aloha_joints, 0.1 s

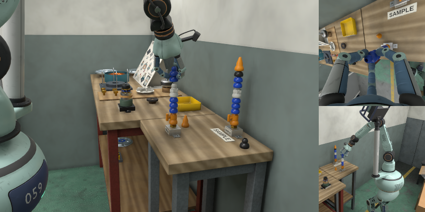R joints -40 13 117 38 18 115, 352 394 1016, 19 51 -84, -29 -79 -55, 24, tips 0 -18 146, 17 9 146, -21 12 146. Torso joints 268. Base. Camera 383 -503 1162, -9 96 -28, 100 9 1
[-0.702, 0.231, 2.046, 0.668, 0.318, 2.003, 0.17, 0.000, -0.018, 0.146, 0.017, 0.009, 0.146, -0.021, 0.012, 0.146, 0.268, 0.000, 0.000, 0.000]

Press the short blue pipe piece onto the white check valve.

[-0.696, 0.239, 2.057, 0.772, 0.298, 1.893, 0.06, 0.000, -0.011, 0.144, 0.008, 0.004, 0.142, -0.013, 0.007, 0.142, 0.268, 0.000, 0.000, 0.000]
